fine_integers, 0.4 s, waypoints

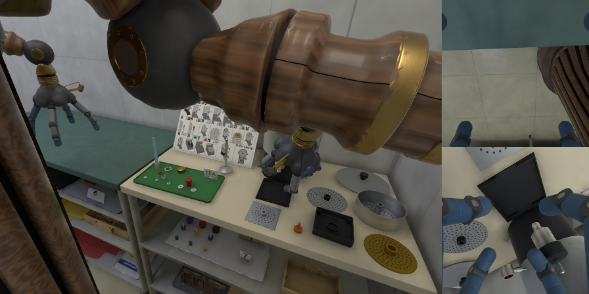R 491 -375 142, 44 15 -89, 84 29 46, 76, tips 0 -52 179, 52 0 179, -7 44 177, -52 0 178. L 353 473 190, 1 1 -100, 68 -74 0, 195, tips 0 110 179, 110 0 179, 0 -110 179, -110 0 179. Base. Camera -147 -403 548, 82 34 -46, 39 -92 2
49060,-37491,14248,16331,22892,5619,7621,0,-5187,17867,5165,23,17869,-698,4394,17665,-5175,-31,17840,35322,47305,18971,-29255,-11408,-156,19540,0,10976,17882,10984,0,17878,0,-10982,17879,-10984,0,17878,0,0,0

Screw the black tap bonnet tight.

50310,-33646,14135,16152,23108,5574,8704,0,-5212,17860,5174,23,17863,842,5414,17926,-5183,-38,17834,35486,47460,18832,-29264,-11411,-137,19540,0,10979,17881,10985,0,17878,0,-10986,17877,-10984,0,17878,-17,12,12
